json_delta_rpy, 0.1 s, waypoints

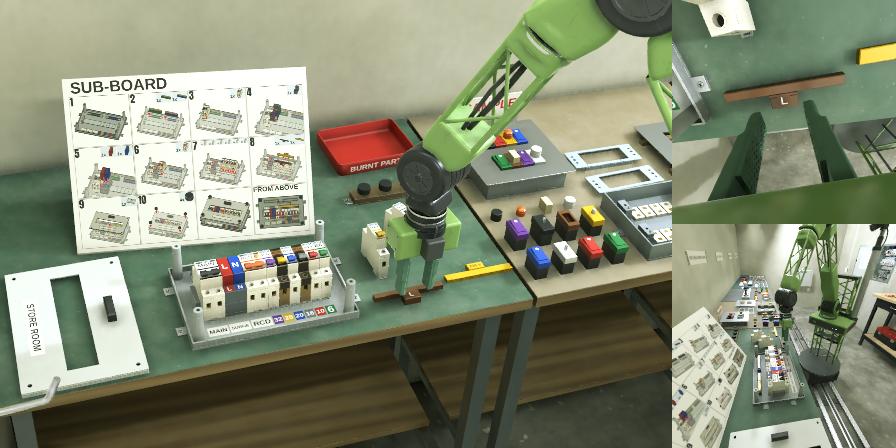R 713 23 35, 1 4 -100, -55 -83 -4, 40. Base. Camera 176 1213 1165, 40 -68 -61, -84 -54 5

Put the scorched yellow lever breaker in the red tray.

{"arm": {"position": {"x": 11.9, "y": 8.7, "z": 41.9}, "rotation": {"roll": 2.6, "pitch": 4.6, "yaw": 13.7}, "grip": 0.43}}
